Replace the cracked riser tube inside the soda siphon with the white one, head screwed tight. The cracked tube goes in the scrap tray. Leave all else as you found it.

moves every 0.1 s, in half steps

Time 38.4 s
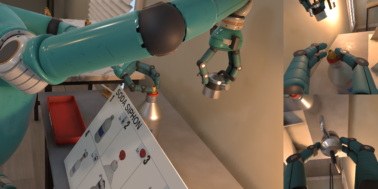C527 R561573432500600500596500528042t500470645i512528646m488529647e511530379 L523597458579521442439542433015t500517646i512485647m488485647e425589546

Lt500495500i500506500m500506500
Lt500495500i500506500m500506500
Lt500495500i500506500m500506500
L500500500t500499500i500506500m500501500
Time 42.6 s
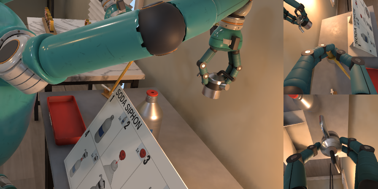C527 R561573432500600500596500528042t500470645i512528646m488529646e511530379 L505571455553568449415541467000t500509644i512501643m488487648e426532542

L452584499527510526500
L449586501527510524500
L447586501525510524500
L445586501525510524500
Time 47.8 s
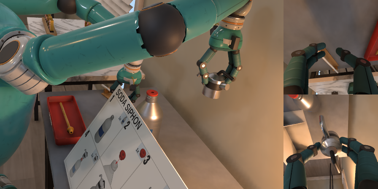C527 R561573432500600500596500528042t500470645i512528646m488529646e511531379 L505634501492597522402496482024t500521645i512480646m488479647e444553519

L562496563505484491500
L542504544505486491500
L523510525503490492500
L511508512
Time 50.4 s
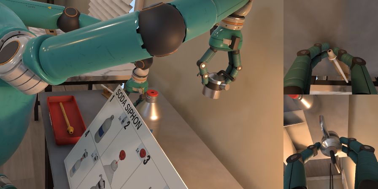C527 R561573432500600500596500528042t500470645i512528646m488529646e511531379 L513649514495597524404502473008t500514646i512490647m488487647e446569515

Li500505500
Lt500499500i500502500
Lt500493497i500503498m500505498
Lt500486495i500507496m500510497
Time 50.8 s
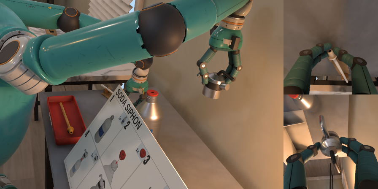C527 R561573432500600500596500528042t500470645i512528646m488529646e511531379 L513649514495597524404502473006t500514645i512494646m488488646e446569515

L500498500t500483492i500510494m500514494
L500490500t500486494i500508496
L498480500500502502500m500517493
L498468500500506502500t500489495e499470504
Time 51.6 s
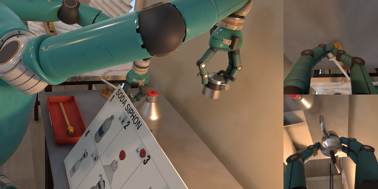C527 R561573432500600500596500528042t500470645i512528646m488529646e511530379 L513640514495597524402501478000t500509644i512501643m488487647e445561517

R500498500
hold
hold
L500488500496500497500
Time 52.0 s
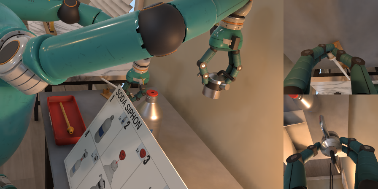C527 R561573432500600500596500528042t500470645i512528646m488529646e511530379 L513639514495597524402500479000t500509644i512501643m488487647e445561517

L500470498493500493500
L501442496485500488500
L501420492478500483500
L506404485475500478500m500518492
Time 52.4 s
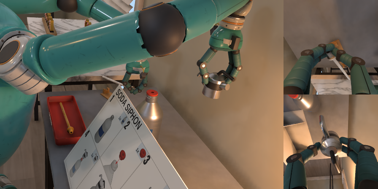C527 R561573432500600500596500528042t500470645i512528646m488529646e511530379 L513627513504599514403507478000t500509644i512501643m488487647e441551526

L507400475471500478500
L511400467471498478500
L512404459471498478500
L515408452471498478500e472466525
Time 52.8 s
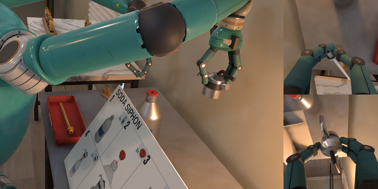C527 R561573432500600500596500528042t500470645i512528646m488529646e511530379 L516606505521597492405519475000t500509644i512501643m488487647e433541536

L515410448471498476500e475466519
L514412443471500476500
L514414439471500476500
L513418437473500478500t500490496
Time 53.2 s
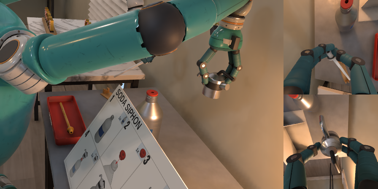C527 R561573432500600500596500528042t500470645i512528646m488529646e511530379 L520586492539588472410530469000t500509644i512501643m488487647e429535540

L513416437475500478500
L511418435475500476500
L509418435473500476500
L507418436473502476500
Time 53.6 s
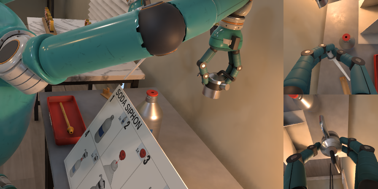C527 R561573432500600500596500528042t500470645i512528646m488529646e511530379 L523567477553573456416538462000t500510644i512501642m488488647e427532540

L504418438473504476500e494488499
L502422440473504474500
L500428443473504474500
L498440453471504474500
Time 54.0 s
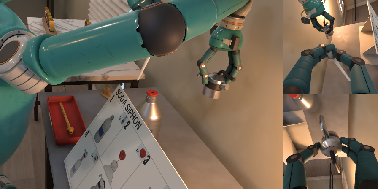C527 R561573432500600500596500528042t500470645i512528646m488529646e511530379 L524549463563552442423546456000t500510644i512501642m488488647e426530540

L497454463471504474500
L498472473475504476500
L498488484477504479500m500519491
L497500492482502485500
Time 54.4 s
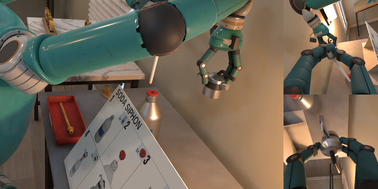C527 R561573432500600500596500528042t500470645i512528646m488529646e511530379 L523542457569527433430550449000t500510644i512501642m488488647e425535544

L498504498489502492500
L498502498495502495500
hold
L500500500
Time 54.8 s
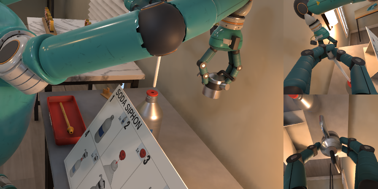C527 R561573432500600500596500528042t500470645i512528646m488529646e511530379 L523542456569521431432550447000t500510644i512501642m488488646e425537545

hold
L500502500
L500508500
L500514500
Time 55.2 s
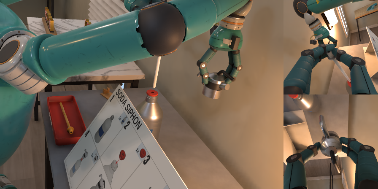C527 R561573432500600500596500528042t500470645i512528646m488529646e511530379 L523544456569521431431550447000t500510644i512501642m488488646e425538545

L498516502
L498514502
L500508502
L500504500
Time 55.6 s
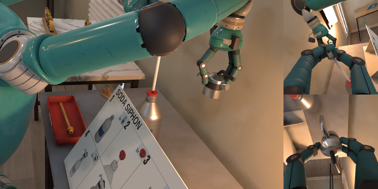C527 R561573432500600500596500528042t500470645i512528646m488529646e511530379 L523545457569521431432550447000t500510644i512501642m488488646e425538546

hold
hold
L498500498
L498502498
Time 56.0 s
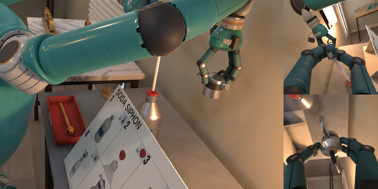C527 R561573432500600500596500528042t500470645i512528646m488529646e511530379 L523546456569521431431550447000t500510644i512501642m488488646e425538546

L498504498
L498506500500498500500
L500508500
L500510500
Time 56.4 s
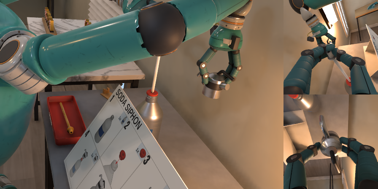C527 R561573432500600500596500528042t500470645i512528646m488529646e511530379 L523547456569521431432550447000t500510644i512501642m488488646e425536545

L500512500
L500514502
L500520502
L500530500
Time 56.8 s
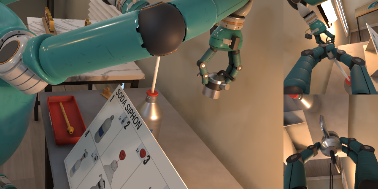C527 R561573432500600500596500528042t500470645i512528646m488529646e511530379 L523551456569521431432550447000t500510644i512501642m488488646e425536546

L500552500e501490494
L500570500
L502580502e509476477
L502584502e515496482
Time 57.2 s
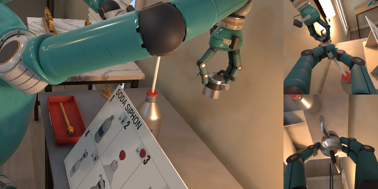C527 R561573432500600500596500528042t500470645i512528646m488529646e511530379 L523567456569521431432550447000t500510644i512501642m488488646e425533543

L500588502e521514483
L499586504e520524489
L500582502e521534491
L502580502e521544495
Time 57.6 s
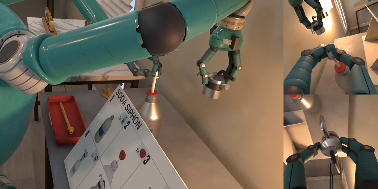C527 R561573432500600500596500528042t500470645i512528646m488529646e511530379 L523586457569521431432550447000t500510644i512501642m488488646e430538540

L502564502
L500548500
L500532500
L500522500t500492497i500503499m500515493
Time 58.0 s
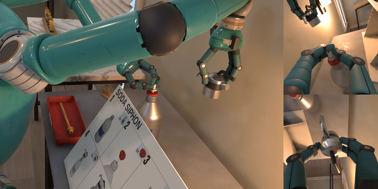C527 R561573432500600500596500528042t500470645i512528646m488529646e511530379 L523595457569521431432551447000t500510644i512501642m488488646e432545540

L500512500t500497499i500501500m500505498
L500506500t500501500i500499500m500499500
Lt500502500i500498500m500498500
Lt500503500i500496500m500497500
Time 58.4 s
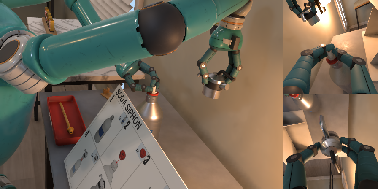C527 R561573432500600500596500528042t500470645i512528646m488529646e511530379 L523597457569521431432551447002t500512645i512500643m488486647e433546540

Lt500504500i500495500m500496500
Lt500509500i500485502m500492500
Lt500507500i500484503m500495500
Li500486503
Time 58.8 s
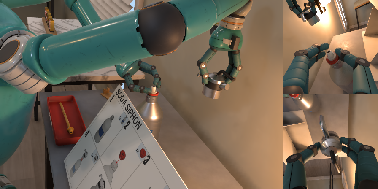C527 R561573432500600500596500528042t500470645i512528646m488529646e511530379 L523597457569521431432551447020t500520645i512486645m488479647e433546540

hold
Li500496501
hold
hold
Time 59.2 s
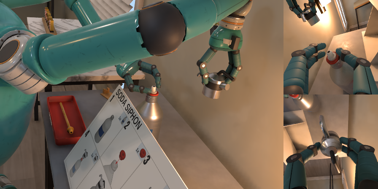C527 R561573432500600500596500528042t500470645i512528646m488529646e511530379 L523597457569521431432551447024t500521645i512481646m488479647e433546540

hold
Lt500501501
hold
L497500504t500507500i500493500m500494500
L488496511t500514500i500485501m500486500
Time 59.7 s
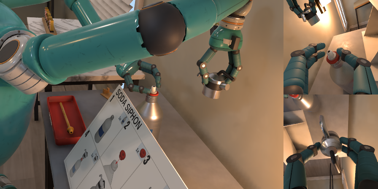C527 R561573432500600500596500528042t500470645i512528646m488529646e511530379 L522597457569521431432551447031t500525646i512477646m488477647e433546540

L479490519t500522500i500477501m500478500
L472484528t500525500i500474500m500474500
R498498502 L467486534496500501500t500527500i500472500m500472500
R491500505500496500500 L467498536487500508500t500528499i500473499m500476499
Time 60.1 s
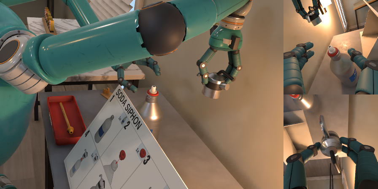C527 R560573432500600500596500529042t500470645i512528646m488529646e511530379 L516594464569520430431548446092t500555646i512446648m488446648e427543546

R482500512500490500500 L473514539480502513500m500479499e469538546
R469500522500480498500 L483532538474502517500t500511499i500488499e477548537
R456502530500474498500 L487540537467502518500t500505500e487548524
R447502535500468500500 L483538536465502519500e487534518
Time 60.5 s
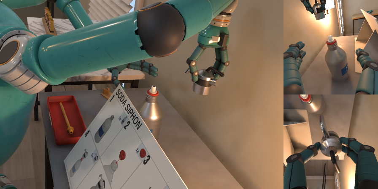C527 R552573437501600500590499544042t500470645i512528646m488529646e510530378 L512601472566513426426526439124t500571645i512430647m488430646e422553554

R442502539500464500500 L479530534467502520500t500501500e490522513
R442500541502464500500 L485516524472502516500e493516509
R442502541502464500500 L490510513474500515500e497512504
R442502541500466500500 L500504500480500511500e505510497
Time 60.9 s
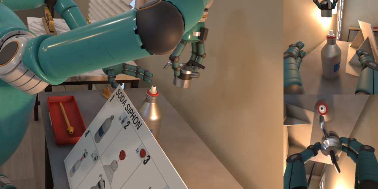C527 R539574446502600501574498567042t500470645i512528646m488529646e510529378 L509604476564505423423504436125t500571645i512430646m488429646e420557556

R440502540500466500500 L507500493489500507500
R440504540500464500500
R444506539502466500500
R451514534502470500500
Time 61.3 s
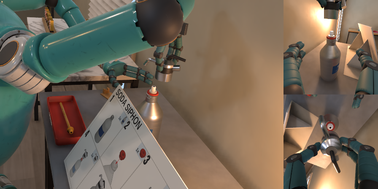C527 R527575455502600502555497584042t500470645i512528646m488529646e509527381 L509604476564504423423500436125t500571645i512430646m488429646e421558555

R462524525502478500500e505504511
R480528511500488500500
R496524501
R500512500
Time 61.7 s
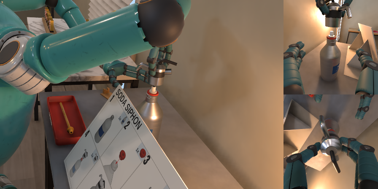C527 R523581457502600502548497588042t500470645i512528646m488529646e510527383 L509604476564504423423500436125t500571645i512430646m488429646e421558556

hold
hold
R500508502 L505510493
R499516504 L512524484
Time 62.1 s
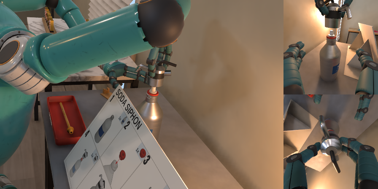C527 R523582457502600502548497588042t500470645i512528646m488529646e510527383 L510606474564504423423500436125t500571645i512430646m488429646e422559555

R501526504 L524544471
R502532502 L534562460500502500500
R500528500 L539574451
R500520500502502500500 L541574449e543564437
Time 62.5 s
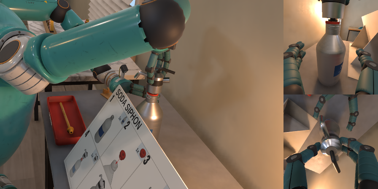C527 R523588458502600502548497588042t500470645i512528646m488529646e511528383 L518620465563504422422500437125t500571645i512430646m488429646e430570547

R500514500502512500500 L541564449e539556435
R498510498500522500500 L539552451t500495500i500504500m500505500e533548436
R498508498500526500500 L534536456t500494500i500505500
R500504500500526498500 L531516466i500505500m500505500
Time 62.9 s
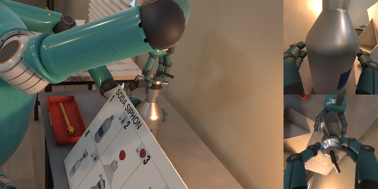C527 R523591458502600502562497579042t500470645i512528646m488529646e511529383 L526629455563504422422500437115t500566646i512434647m488434647e437581533

R500506500500526500500 L524508473t500497500i500505500m500505500
R500506500500528500500 L517502480t500498500i500505500m500505500
R500508500500528500500 L510500489t500498500i500505500m500505500
R498508500500524500500 Lt500497500i500505500m500505500
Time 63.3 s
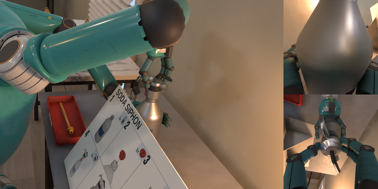C527 R523593458503600501577497564042t500470645i512528646m488529646e511528383 L529630451563504422422500437107t500564646i512440647m488440647e440583527

R500508500500516500500 Lt500502500i500505500m500505500
R500508500 Li500505500m500505500
Li500505500m500505500
Ri500479494m500476491 Li500505500m500505500
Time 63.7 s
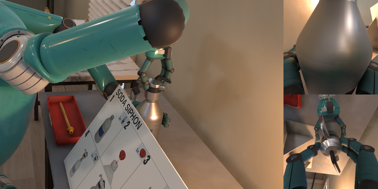C527 R523594458503600501580497561042t500470645i512528646m488529646e511528384 L529630451563504423422500437101t500566646i512447647m488447646e440583527

Li500505500m500505500
Li500505500m500505500
Li500505500m500505500
Li500505500m500505500
Li500505500m500505500
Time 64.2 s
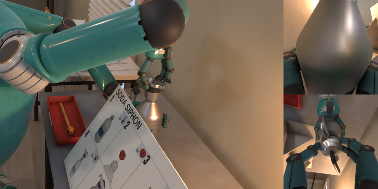C527 R523594458503600501580497561042t500470645i512528646m488529646e511528384 L529630451563504423422500437097t500566646i512452647m488452646e440583527

Li500505500m500505500
Li500505500m500505500
Li500505500m500505500
Li500505500m500505500
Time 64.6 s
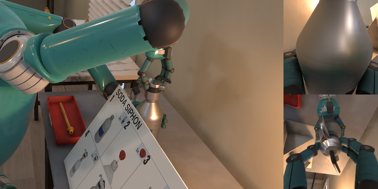C527 R523594458503600501580497561042t500470645i512528646m488529646e511528384 L529630451563504423422500437091t500566646i512458646m488458646e440583527

Li500505500m500505500
Li500505500m500505500
R500504500500504500500 Li500505500m500499500
R500504500500512500500 Lt500484501m500504500
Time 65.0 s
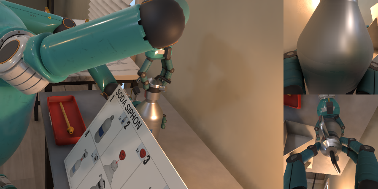C527 R523594458503600501581497559042t500470645i512528646m488529646e511528384 L529630451563504423423500437087t500566646i512462647m488461646e440583527

R500502500500526500500 Lt500471500i500511498m500513498
R502502500502544500500e502504500 Lt500463498i500520496m500522496
R502504500502566500500 Lt500471497i500525494m500525494
R500504500502586500500 Li500524495m500525495
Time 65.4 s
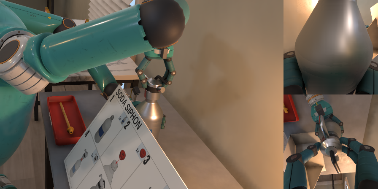C527 R523594458502600501597497523042t500470645i512528646m488529646e511528384 L529630451563504423422500437068t500549645i512465646m488463646e440583527

R500504500504598499500
R500504498504602499500 Lt500477499
R500504498504604501500e500500500
R500504500502604500500
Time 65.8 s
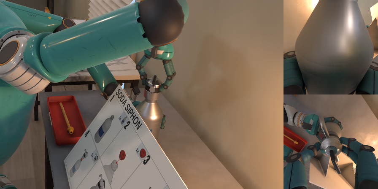C527 R523594458503600502586498448042t500470645i512528646m488529646e511527384 L529630451563504422422500437068t500550645i512465645m488464646e440583527

R500504498502604500500
R500504498504604501500
R500502498504604501500
R500504500504602501500e498496502
